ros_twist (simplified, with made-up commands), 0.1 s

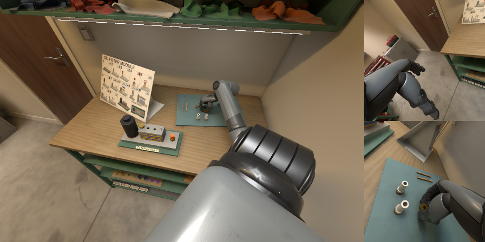R 412 -623 26, 0 0 -100, 99 12 0, 17, tips 17 30 123, 25 63 124, 6 65 124, -13 40 62. L 542 272 254, 0 0 -100, -100 0 0, 96, tips 17 13 122, 29 -106 123, 6 -107 125, -18 -107 121. Base. Head -48 48. Camera 103 -59 624, 45 -50 -74, -74 -67 0

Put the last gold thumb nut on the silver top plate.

right_twist: {linear: {x: -0.003, y: 0.004, z: 0.032}, angular: {x: 0.00, y: 0.00, z: 0.00}}
right_gripper: {position: 0.002}
right_thumb: {thumb_x: 0.000, thumb_y: 0.000, thumb_z: 0.000}
right_index: {index_x: 0.000, index_y: 0.000, index_z: 0.000}
right_middle: {middle_x: 0.000, middle_y: 0.000, middle_z: 0.000}
right_ring: {ring_x: 0.000, ring_y: 0.000, ring_z: -0.019}
left_twist: {linear: {x: 0.000, y: 0.000, z: 0.000}, angular: {x: 0.00, y: 0.00, z: 0.00}}
left_gripper: {position: 0.096}
left_thumb: {thumb_x: 0.000, thumb_y: 0.000, thumb_z: 0.000}
left_index: {index_x: 0.000, index_y: 0.000, index_z: 0.000}
left_middle: {middle_x: 0.000, middle_y: 0.000, middle_z: 0.000}
left_ring: {ring_x: 0.000, ring_y: 0.000, ring_z: 0.000}
cmd_vel: {linear: {x: 0.000, y: 0.000}, angular: {z: 0.00}}
head: {pan: 0.00, tilt: 0.00}
